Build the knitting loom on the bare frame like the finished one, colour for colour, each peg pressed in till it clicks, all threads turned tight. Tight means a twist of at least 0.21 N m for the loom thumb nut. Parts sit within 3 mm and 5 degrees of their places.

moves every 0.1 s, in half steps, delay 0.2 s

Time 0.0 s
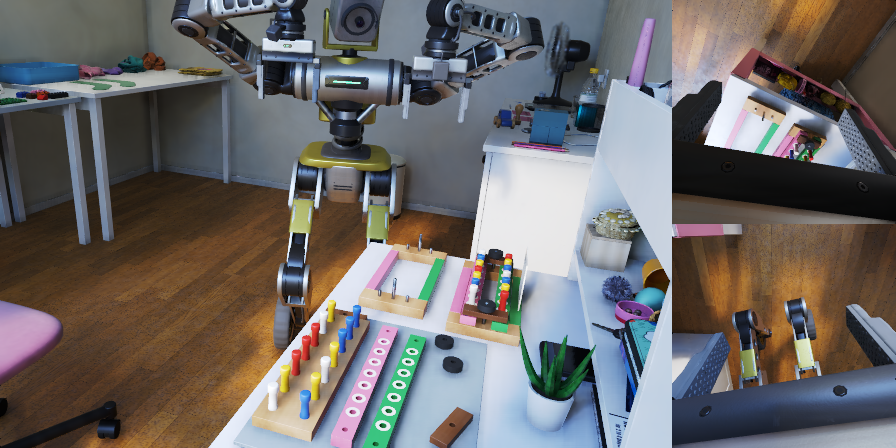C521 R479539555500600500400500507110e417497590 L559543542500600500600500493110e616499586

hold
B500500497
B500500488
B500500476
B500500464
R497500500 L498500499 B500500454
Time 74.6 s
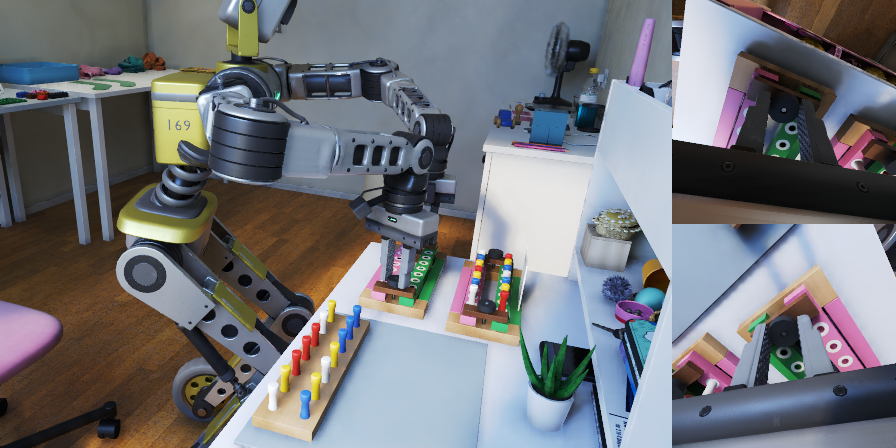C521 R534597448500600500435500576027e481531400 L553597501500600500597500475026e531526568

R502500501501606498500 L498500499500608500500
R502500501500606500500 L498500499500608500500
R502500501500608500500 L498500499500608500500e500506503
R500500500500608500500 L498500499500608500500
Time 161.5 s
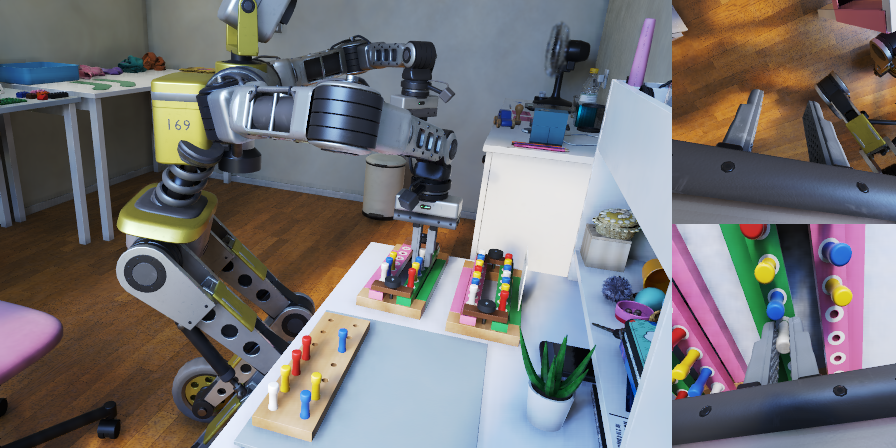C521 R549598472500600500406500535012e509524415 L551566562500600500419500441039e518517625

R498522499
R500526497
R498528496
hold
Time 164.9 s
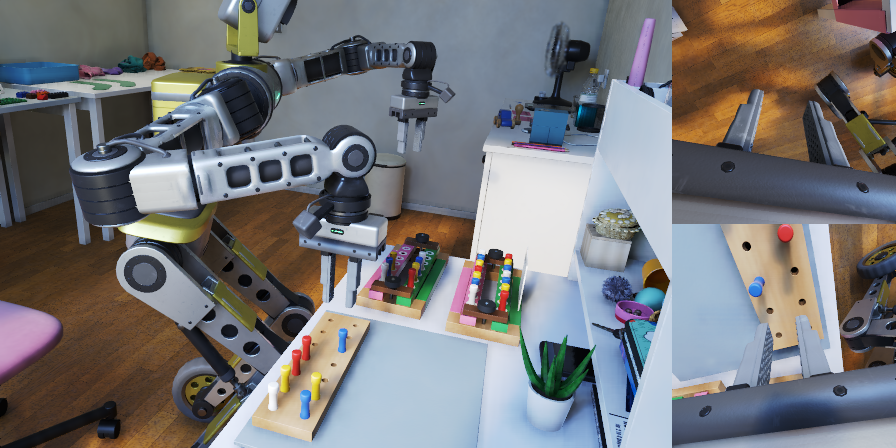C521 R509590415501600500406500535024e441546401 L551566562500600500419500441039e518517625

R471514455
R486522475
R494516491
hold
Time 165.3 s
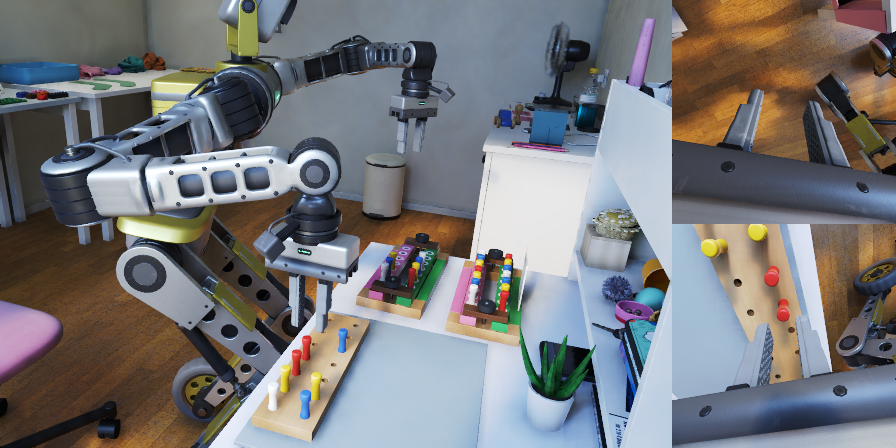C521 R501593402500600500406500535024e429548406 L551566562500600500419500441039e518517625

hold
hold
R501514498
R501526498
R498532499
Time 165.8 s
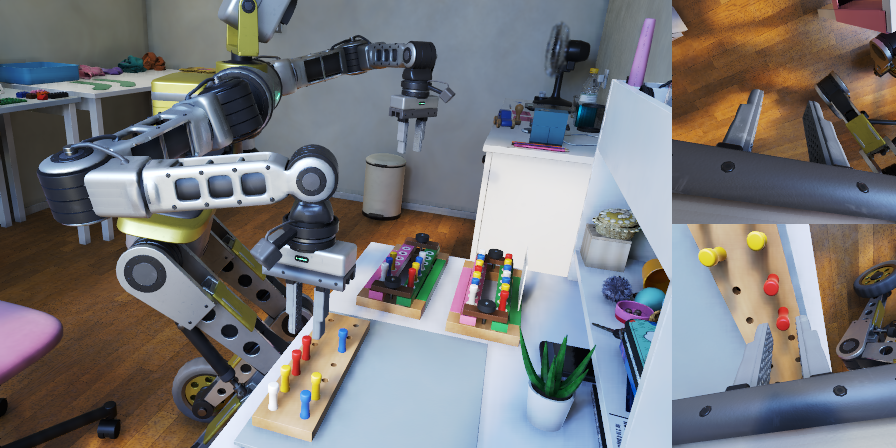C521 R500594402500600500406500535024e428548407 L551566562500600500419500441039e518517625

R500532500
R500528500
R500520500
R500510500
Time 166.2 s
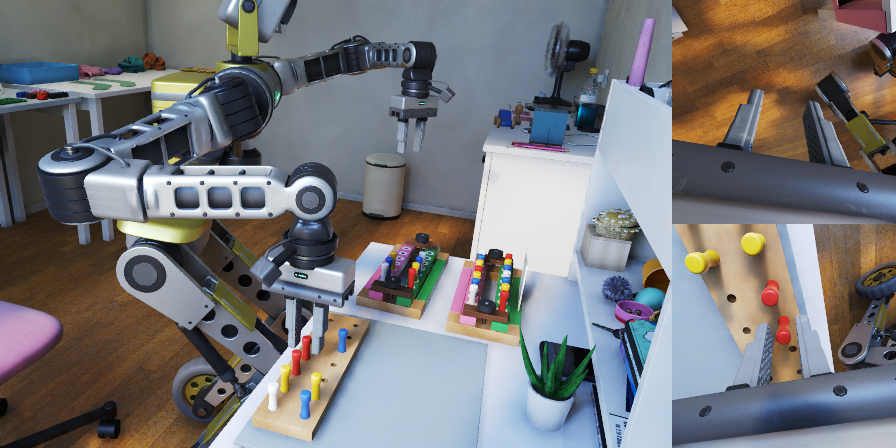C521 R500601402500600500407500535024e428548407 L551566562500600500419500441039e518517625

hold
hold
R500500500500500500477
hold
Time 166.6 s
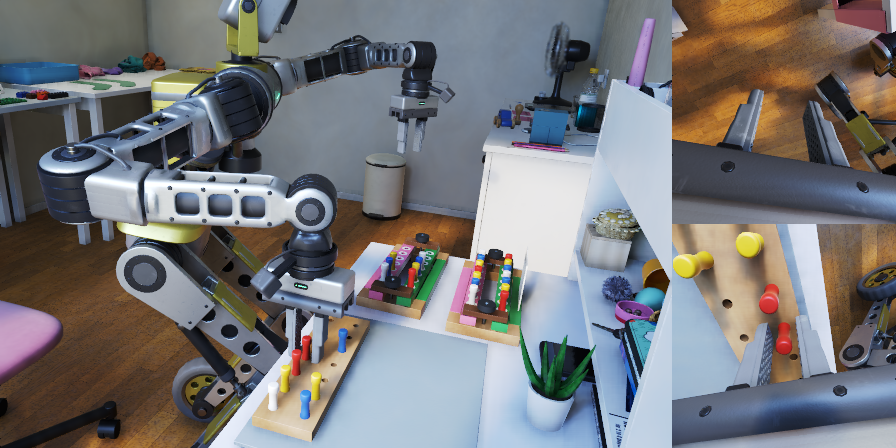C521 R500603402500600500407500535024e428548407 L551566562500600500419500441039e518517625

hold
hold
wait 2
R500476500
R502450504e504500498
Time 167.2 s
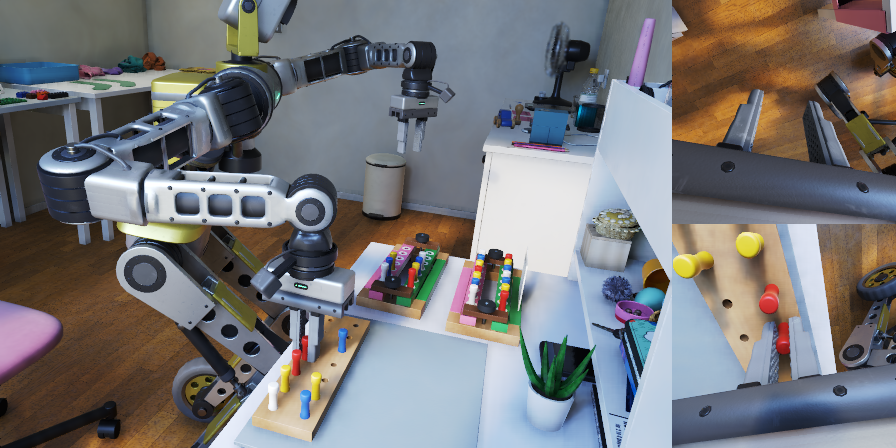C521 R500603402500600500407500535012e428548407 L551566562500600500419500441039e518517625

R512440528e517502493
R526442553
R537462575
R544482590
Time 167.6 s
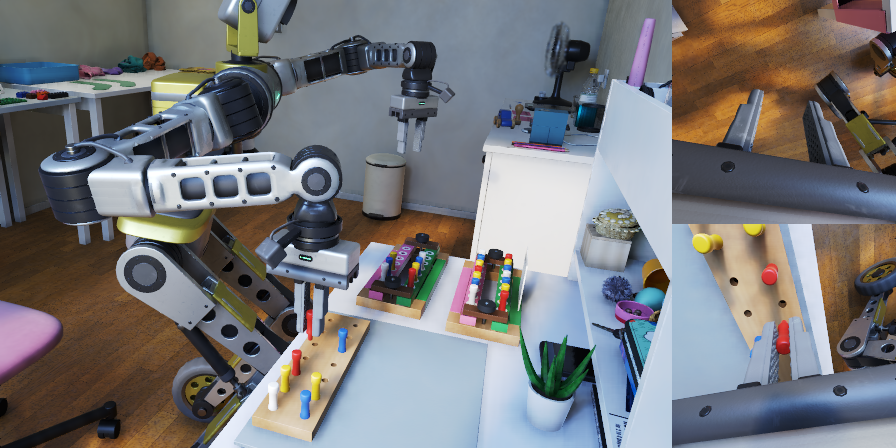C521 R502593406500600500407500535012e429548406 L551566562500600500419500441039e518517625

R546492594e574482474
R546494594
R548494595
R548494595
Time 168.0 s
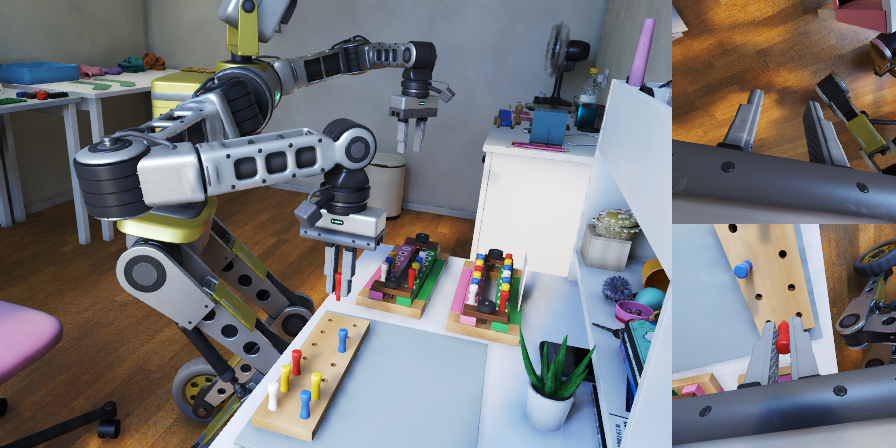C521 R512589424500600499406500535012e442544400 L551566562500600500419500441039e518517625

R546494594
R546492594
R546492594
R549492593
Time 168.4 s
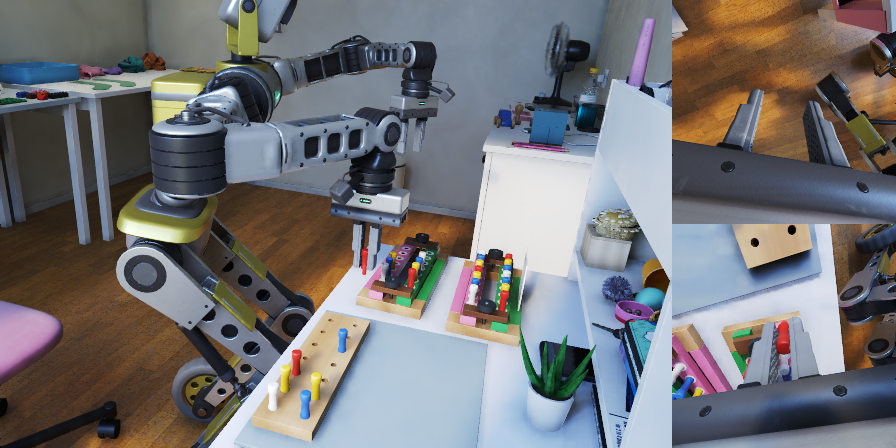C521 R522587445500600499406500535012e465535397 L551566562500600500419500441039e518517625

R548492595e615456545
R546496591
R538510578
R531526561
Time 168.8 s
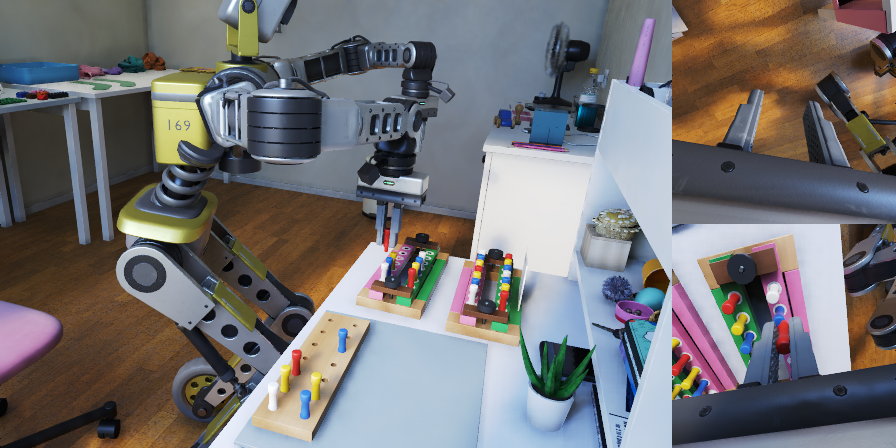C521 R532586465500600499407500536012e491525404 L551566562500600500419500441039e518517625

R517534534
R506534512
R500522500
hold
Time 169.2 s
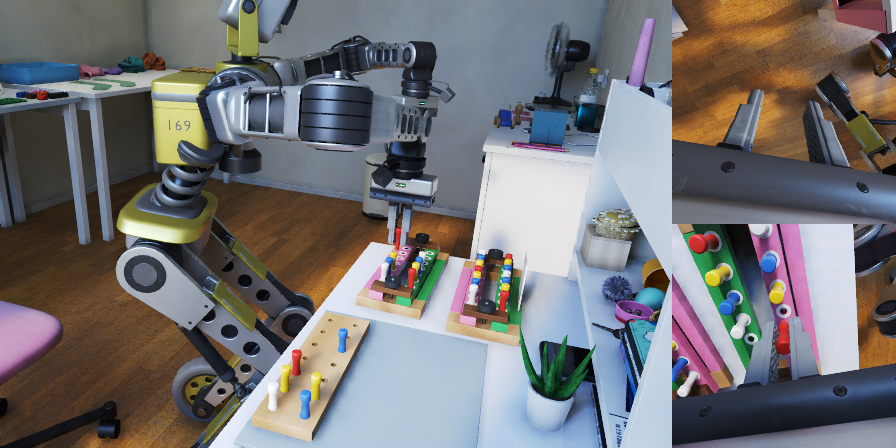C521 R538591476500600500407500536012e506523413 L551566562500600500419500441039e518517625

hold
hold
hold
R501510498
R501518498
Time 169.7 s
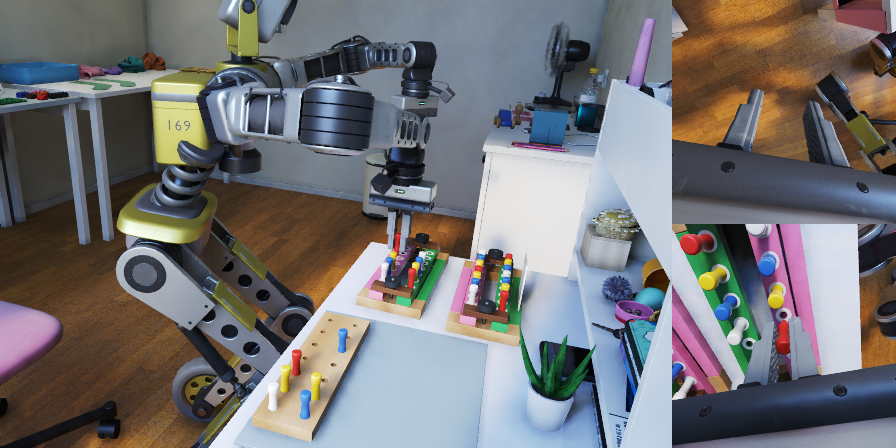C521 R538593476500600500407500536012e506524413 L551566562500600500419500441039e518517625

R500522500
R500518500
R498516499
R500514500
